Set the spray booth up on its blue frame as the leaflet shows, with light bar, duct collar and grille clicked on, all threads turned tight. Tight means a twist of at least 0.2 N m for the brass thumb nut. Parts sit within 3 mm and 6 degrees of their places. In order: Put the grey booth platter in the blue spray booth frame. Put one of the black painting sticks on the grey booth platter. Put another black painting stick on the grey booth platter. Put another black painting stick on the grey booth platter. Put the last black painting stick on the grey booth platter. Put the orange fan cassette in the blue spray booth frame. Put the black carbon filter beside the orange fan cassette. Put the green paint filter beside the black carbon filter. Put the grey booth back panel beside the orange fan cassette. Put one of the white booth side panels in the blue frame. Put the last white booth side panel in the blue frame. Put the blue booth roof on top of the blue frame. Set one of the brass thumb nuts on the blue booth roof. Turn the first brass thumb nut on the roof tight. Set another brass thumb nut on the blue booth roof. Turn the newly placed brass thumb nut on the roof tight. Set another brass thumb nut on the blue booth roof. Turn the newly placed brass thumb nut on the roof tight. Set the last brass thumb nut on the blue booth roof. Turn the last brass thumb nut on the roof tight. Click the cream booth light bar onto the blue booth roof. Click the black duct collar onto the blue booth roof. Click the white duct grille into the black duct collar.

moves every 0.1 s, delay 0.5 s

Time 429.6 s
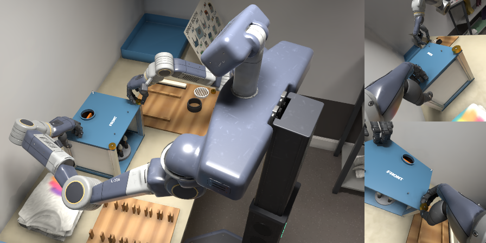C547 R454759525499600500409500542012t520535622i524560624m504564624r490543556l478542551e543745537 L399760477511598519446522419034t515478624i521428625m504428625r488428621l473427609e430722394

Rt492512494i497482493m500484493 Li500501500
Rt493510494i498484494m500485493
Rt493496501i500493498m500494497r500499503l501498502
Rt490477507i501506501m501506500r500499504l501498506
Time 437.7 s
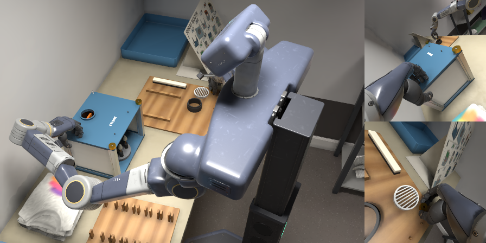C547 R535805594499600500486500599018t515530624i524563626m506564625r490541561l479540556e563768495 L399760477511598519446522419034t515478624i522428626m504429625r488428621l473427609e430722394

R494473498499498500500 Lm500498502
R485476494500494499500r500501499
R474482489500490500500t501508498r500501499l500501499
R464483485500487500500i500497499e502498508 Li500501499
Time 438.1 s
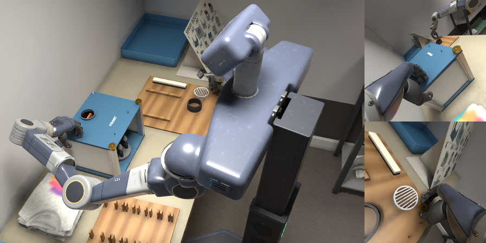C547 R535802594499600500486500599018t515530624i524563625m506564626r490541559l478541553e564768495 L399760477511598519446522419034t515478624i521429626m504429625r488428621l473427609e430722394

R458482482500484500500m500496499e503497511
R456482481500483500500t500508498i499496499
R455482481500483500500r500500499
R455482481499484500500m500495498l500500499 Li500499501
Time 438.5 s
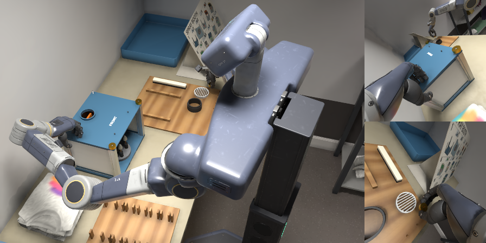C547 R529792591500600500478500598018t515530625i524563625m506564625r490542557l478541552e564767498 L400760477511598519446522419034t515478624i521429626m504429625r488428621l473427609e430722394

R456482481499484501500
R456481481500483501500
R455481482500483500500e494488529
R455482482500484500500e491485531
